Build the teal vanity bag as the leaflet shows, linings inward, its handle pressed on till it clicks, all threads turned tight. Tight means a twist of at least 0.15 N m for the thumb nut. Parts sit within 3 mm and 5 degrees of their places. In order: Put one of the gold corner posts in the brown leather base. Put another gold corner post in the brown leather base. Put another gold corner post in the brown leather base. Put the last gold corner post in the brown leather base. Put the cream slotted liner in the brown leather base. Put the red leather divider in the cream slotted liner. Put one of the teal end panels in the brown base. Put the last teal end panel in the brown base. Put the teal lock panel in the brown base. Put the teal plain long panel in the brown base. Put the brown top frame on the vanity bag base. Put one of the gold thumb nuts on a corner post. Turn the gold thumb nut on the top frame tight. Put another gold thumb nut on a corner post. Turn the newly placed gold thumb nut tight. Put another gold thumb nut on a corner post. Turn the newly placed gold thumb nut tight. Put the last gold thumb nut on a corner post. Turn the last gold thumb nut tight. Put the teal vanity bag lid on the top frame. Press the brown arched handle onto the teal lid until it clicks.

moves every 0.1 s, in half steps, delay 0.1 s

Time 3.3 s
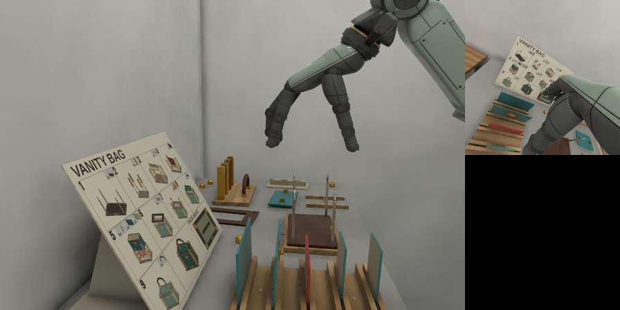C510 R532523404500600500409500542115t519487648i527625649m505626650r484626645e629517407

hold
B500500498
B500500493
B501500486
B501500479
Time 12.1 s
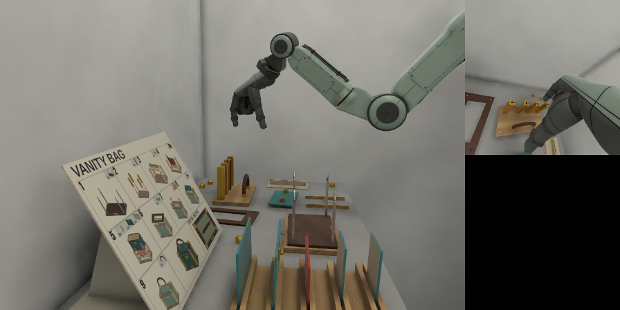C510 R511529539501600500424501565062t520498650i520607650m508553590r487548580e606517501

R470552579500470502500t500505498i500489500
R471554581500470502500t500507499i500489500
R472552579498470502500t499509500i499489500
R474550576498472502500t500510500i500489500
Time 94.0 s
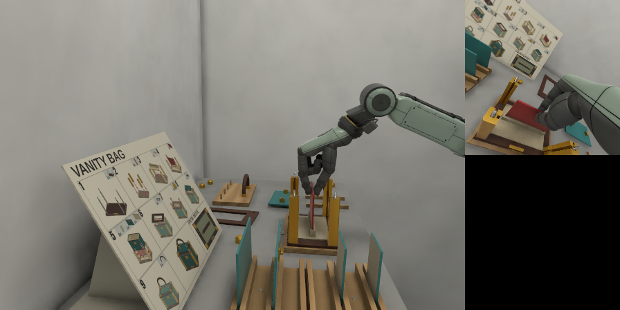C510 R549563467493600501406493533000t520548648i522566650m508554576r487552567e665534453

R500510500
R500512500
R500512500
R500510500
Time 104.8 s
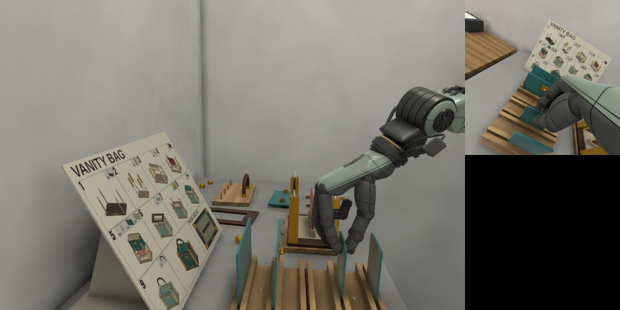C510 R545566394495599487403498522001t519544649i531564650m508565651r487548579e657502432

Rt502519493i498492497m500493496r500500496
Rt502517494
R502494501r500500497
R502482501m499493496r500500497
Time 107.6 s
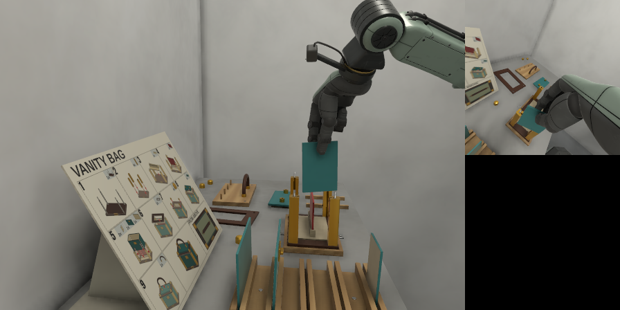C510 R545529439486599504506496600000t519546648i531563650m508564649r487552568e636488430

R500492529500528500500
R500518518500516500500
R501526507
R500514500
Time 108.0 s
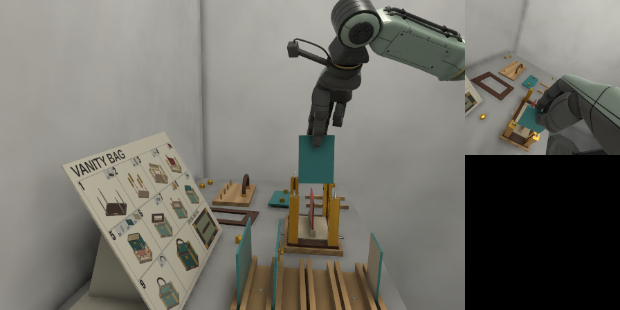C510 R545529445486599507523496597000t519546648i531563650m508564649r487552568e632485431

hold
R500498500500500500500
hold
R500500500
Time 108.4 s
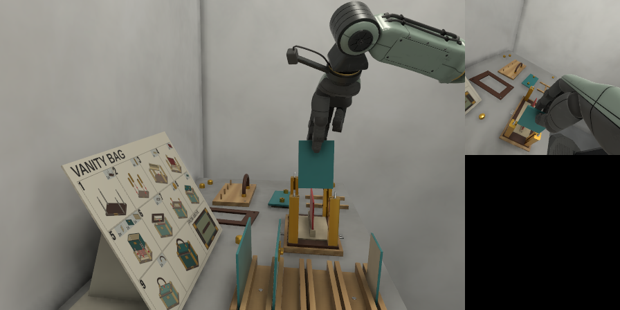C510 R545530445486599507523496597000t519546648i531563650m508564649r487552568e632485432

hold
hold
hold
R502510501
R502520501501500503500
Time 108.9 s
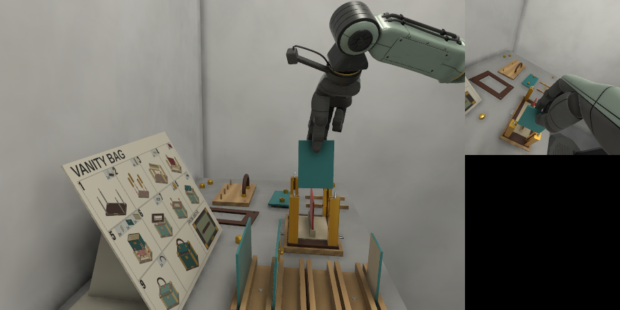C510 R545531445486599507523496597000t519546648i531563650m508564649r487552568e632486432

R501524503
R502520501501500503500
R500514500
R500510500
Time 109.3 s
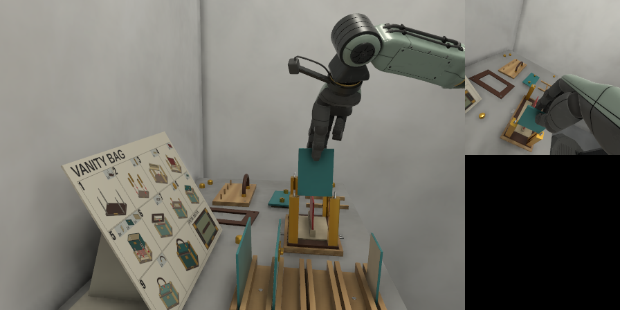C510 R545536445485598508524496597000t519546648i531563650m508564649r487552568e634487432

R500510500
R500510500
hold
R500500500
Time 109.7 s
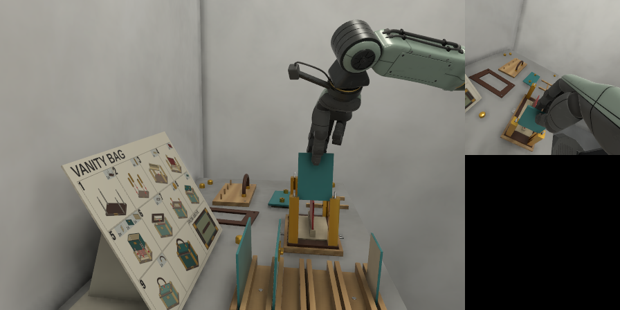C510 R545538445484598508524496597000t519546648i531563650m508564649r487552568e634487432

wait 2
R500508500
R500522500
R500538500
R500552500
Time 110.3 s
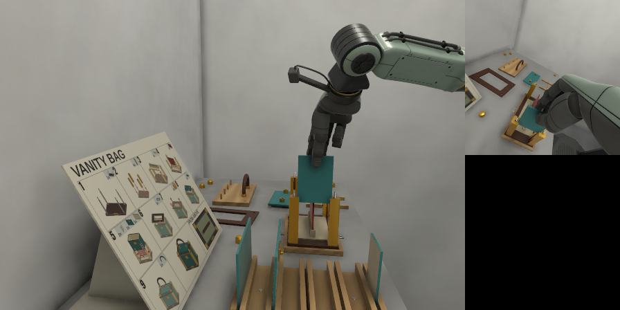C510 R545540445485598508524496597000t519546648i531563650m508564649r487552568e634487432

R500562500
R500564500
R502562501
R502554501
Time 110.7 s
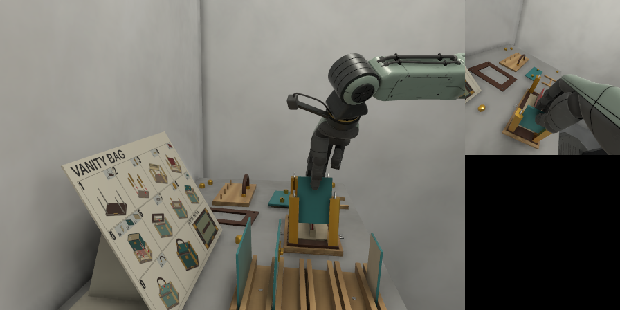C510 R545553445485599508524496597000t519546648i531563650m508564649r487552568e633486431

R500540500
R500526500
R500514500
hold
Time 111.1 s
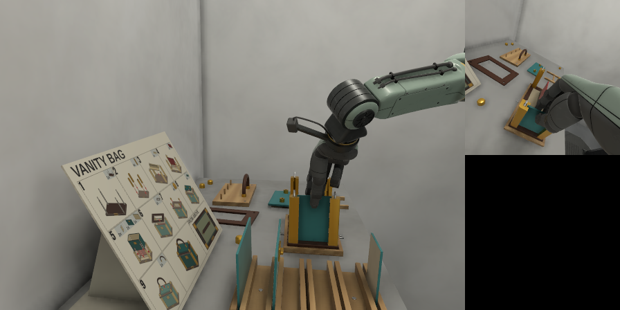C510 R545563445485598508524496597000t519546648i531563650m508564649r487552568e630483431

hold
Rt501513496i498493498m500495498
Rt500504499i499498499m500498499
Rt500499500i500501500m500501500
hold
Rt500499500i500501500m500501500
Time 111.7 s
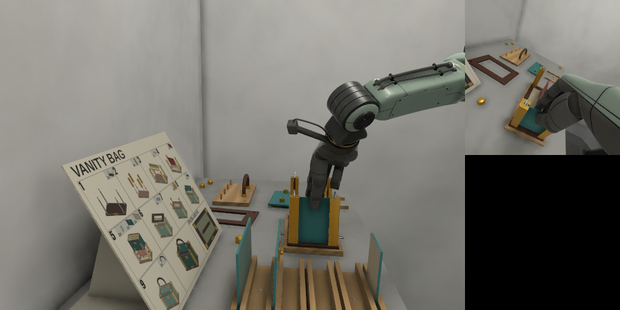C510 R545563445484598508524496597002t519544648i531564650m508566650r487552568e630483431

Ri500501500m500501500
Rt500497500i500503500m500503500
Rt500493500i500509500m500507500r500499503
Rt500492500i500510500m500508500r500499506
Rt500495500r500499506
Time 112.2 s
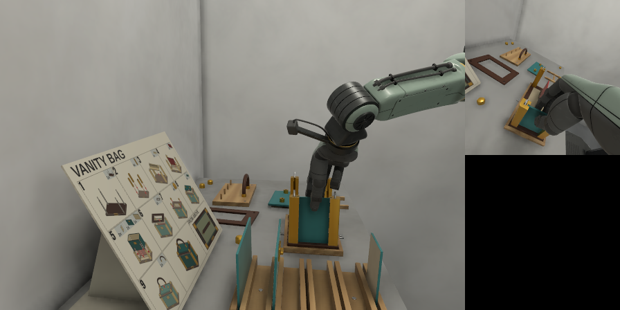C510 R545564445484598508524496597015t519538648i531572650m508572650r487551570e630483431

Rt500499500m500503500r500499506
Rr500498505
R500498500m500501500r500498505
R500490500
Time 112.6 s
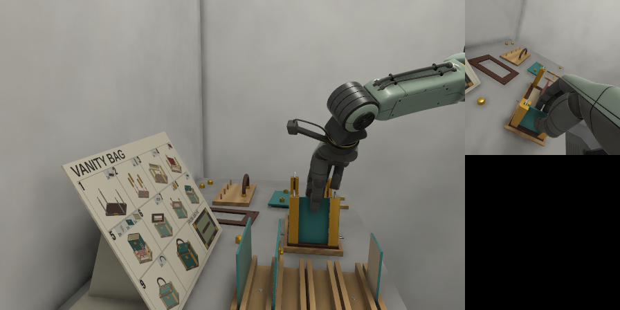C510 R545563445484598508524496597019t519537648i531575650m508575650r487549578e630483431

R500480500
R502466501r500500501
R504456497500498500500
R508458484501490498500
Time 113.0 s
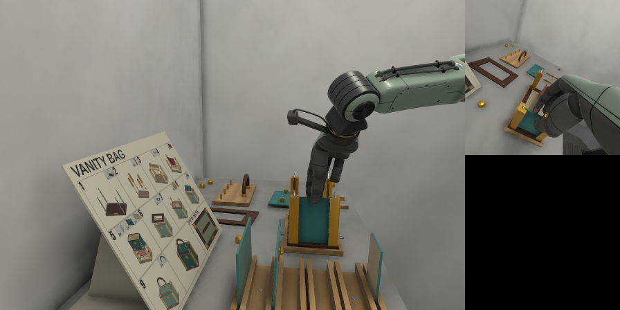C510 R545558445484598508523496597020t519537648i531575650m508576650r487548579e632485431

R514466467502480496500
R520478452502474496500
R524488445504468497500
R527492442504466495500
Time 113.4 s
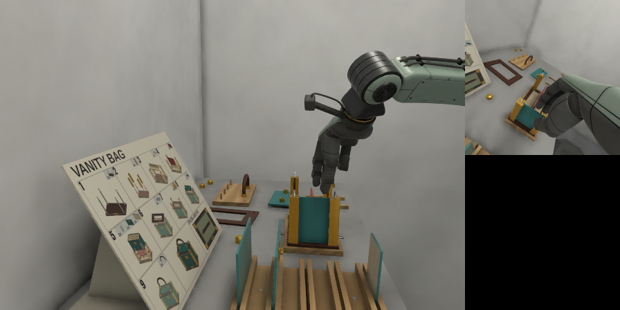C510 R549551435485599506503494600020t519537648i531575650m508576650r487548580e642493429

R527492444503466495500
R525492443503466495500
R525492443502466496500
R525492443502466496500
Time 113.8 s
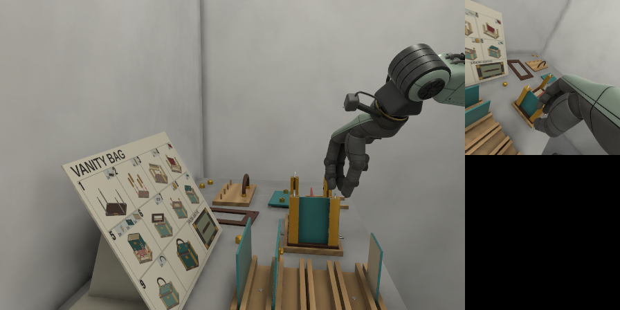C510 R555549422487599505477492597020t519537648i531575650m508576650r487548580e651498427

R525492443502466496500
R523490442502466496500
R525492443503468495500
R524492445503468495500
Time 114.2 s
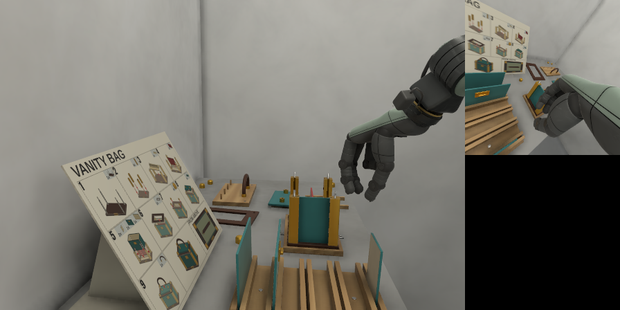C510 R561547409490599504453492588020t519537648i531575650m508576650r487548580e659501425

R522498449502470496500
R514514467501480498500
R506530487
R501524498500498500500
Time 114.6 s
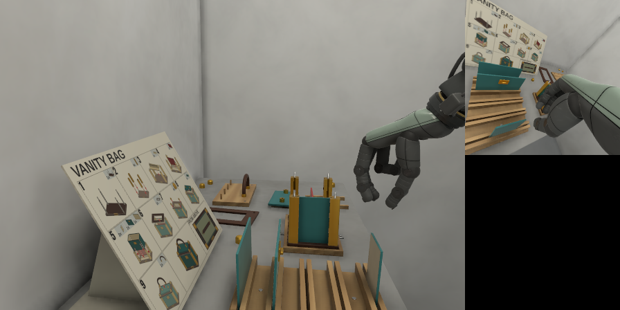C510 R564548402491600504440491579020t519537648i531575650m508576650r487548580e662503425

hold
R500500500
hold
B500500499
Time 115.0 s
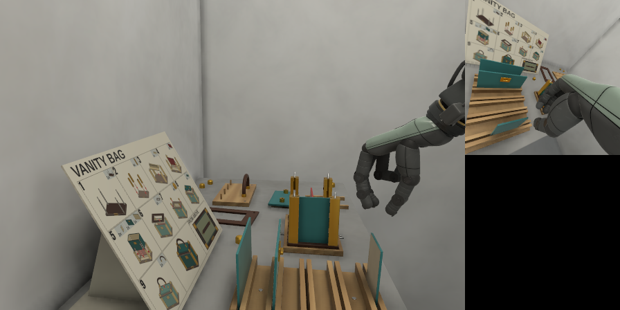C510 R564550401491599504439491579020t519537648i531575650m508576650r487548580e663503425

B503500491
B508500477
B513500463
R495502507 B515499454
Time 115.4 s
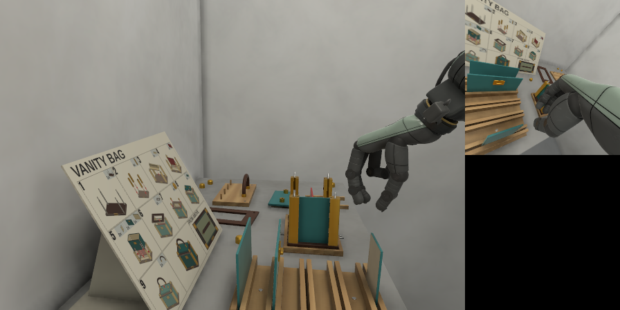C510 R559550412491599505444491583020t519537648i531575650m508576650r487548580e659503429

B516499451
B515499456
B512500466
R503498497 B506500480
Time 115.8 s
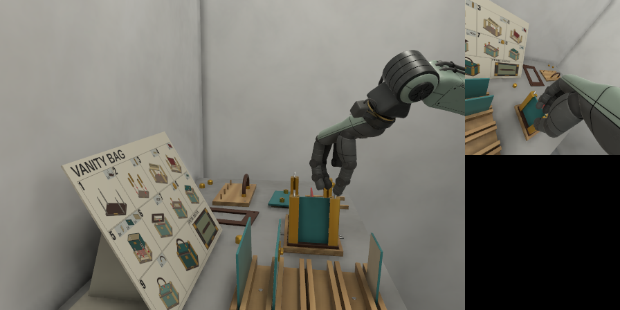C510 R549551435492600505455491589020t519537648i531575650m508576650r487548580e652503438

hold
R503498495
hold
hold
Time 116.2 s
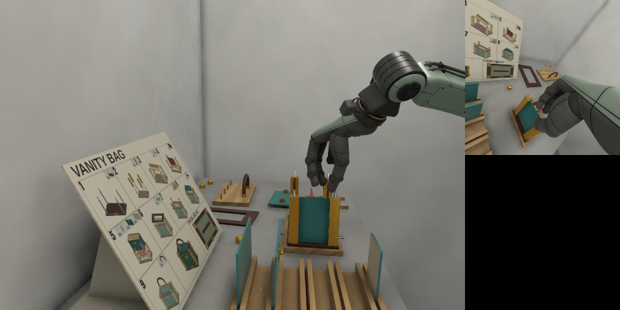C510 R549550438492599506457491590020t519537648i531575650m508576650r487548580e650503440

hold
R500502492500496500500
R505502481500488500500
R509504463500480498500
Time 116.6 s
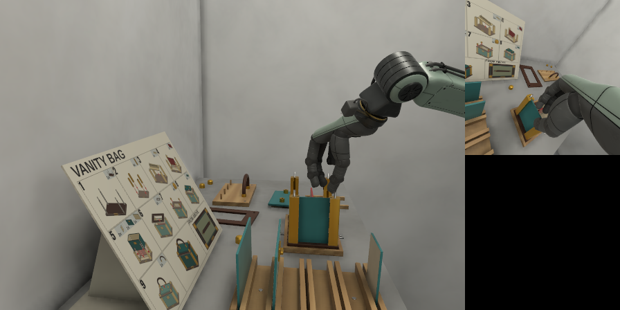C510 R549551436492600506455491589020t519537648i531575650m508576650r487548580e651503440

R512504449500472498500
R512506441499466498500
R512508439499464496500
R513508437499464496500
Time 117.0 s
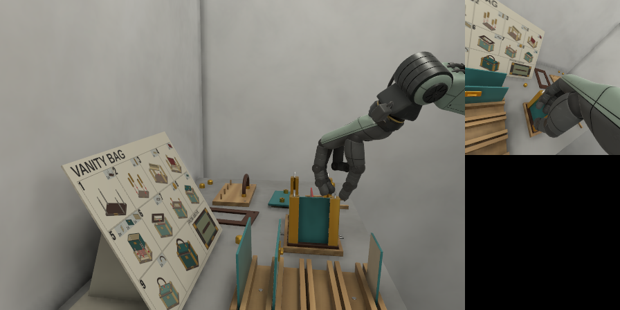C510 R552552423493600504433493574020t519537648i531575650m508576650r487548580e656505439

R513508437499464498500
R511506435499464498500
R513506437499466498500
R513508437499464496500
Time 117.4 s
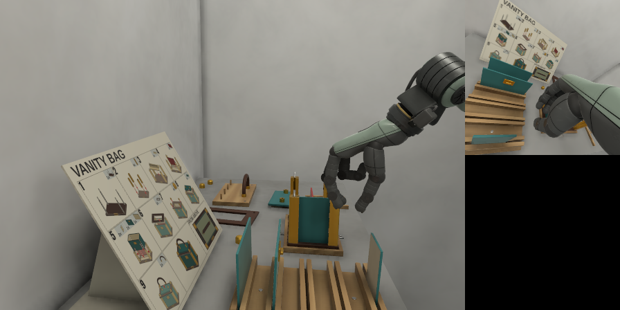C510 R555554408495600502415494553020t519537648i531575650m508576650r487548580e660507438

R512508439499464496500
R512508439499466498500
R511508445499470498500
R507504461499478498500
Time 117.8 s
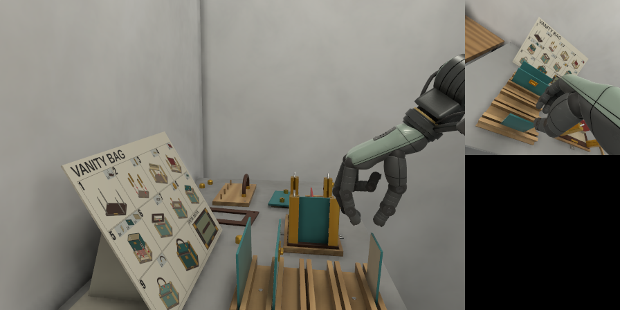C510 R557555397497600501405496532020t519537648i531575650m508576650r487548580e661507437

R504502476498486500500
R503502488
R502500499500498500500
hold
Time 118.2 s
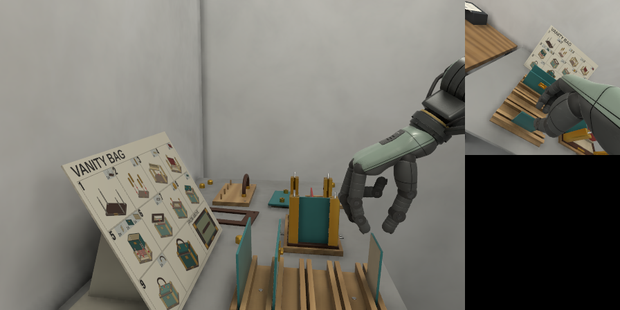C510 R558556392497600501403497522020t519537648i531575650m508576650r487548580e662507436

R500500502
hold
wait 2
R500514500
R500526500
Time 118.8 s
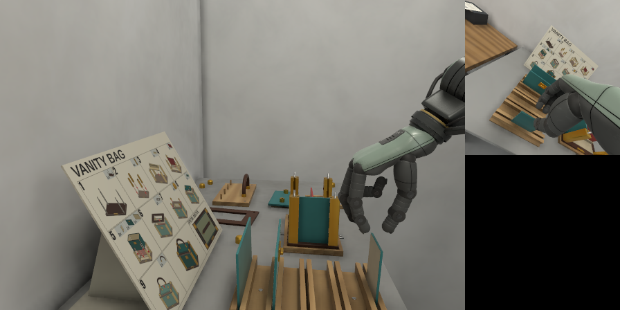C510 R558556392497600501403497522020t519537648i531575650m508576650r487548580e662507436

R500530498
R500530498
R500530500
R502528500
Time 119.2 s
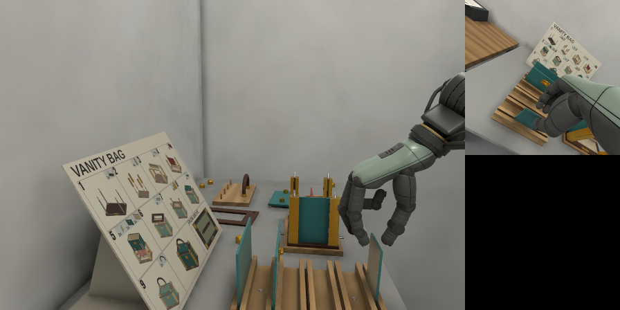C510 R558562392497600501403497522020t519537648i531575650m508576650r487548580e662507436

R502516500
hold
R500500500
hold
Rt500501500i500498500m500498500
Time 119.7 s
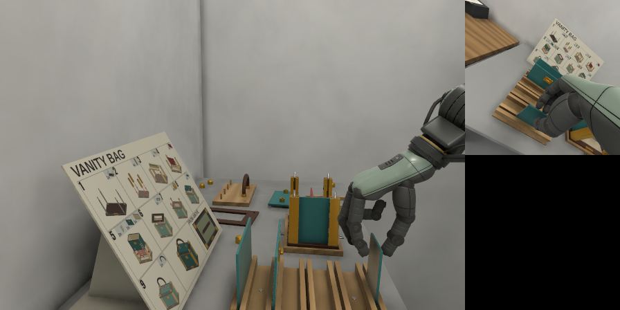C510 R558566392497600501403497522020t519537648i531575650m508576650r487548580e662507436

Rt500505500i500494500m500495500
hold
Ri500494500m500495500
Rt500504500i500494500m500495500
Rt500504500i500494500m500495500
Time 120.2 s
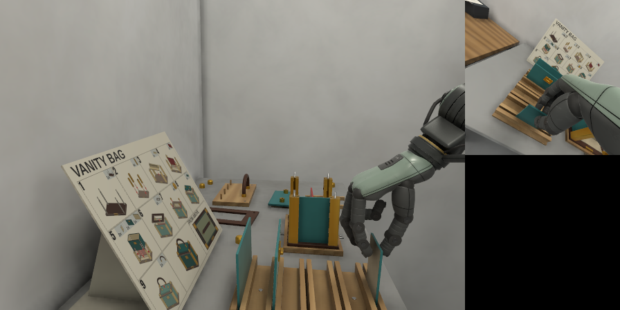C510 R558566392497600501403497522009t519541648i531569650m508570650r487548580e662507436

Rt500504500i500494499m500495500
Rt500504500m500495500
Rt501503499m500499499
Rt501510496i498495498m499497497r500500497
